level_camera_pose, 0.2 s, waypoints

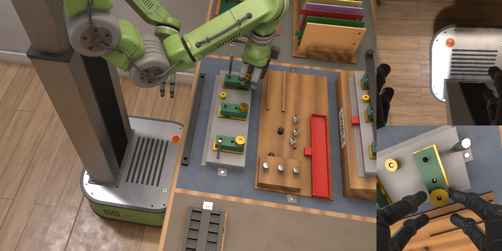R 178 800 704, 0 100 0, 46 0 89, 31, tips 18 -23 146, 18 24 146, -18 23 146, -18 -23 147. L -74 1090 955, 0 100 0, -16 0 -99, 126, tips 18 74 147, 18 -74 147, -18 -74 147, -18 74 147. Base. Camera 1692, -1 83 56, 100 1 0
R544700426500600500546500589031t500500500i500500500m500500500r500500500 L481773489500600500484500401126t500500500i500500500m500500500r500500500 B500500500

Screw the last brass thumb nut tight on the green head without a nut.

R545700428500600500494500600028t500503500i500497500m500496500r500504500
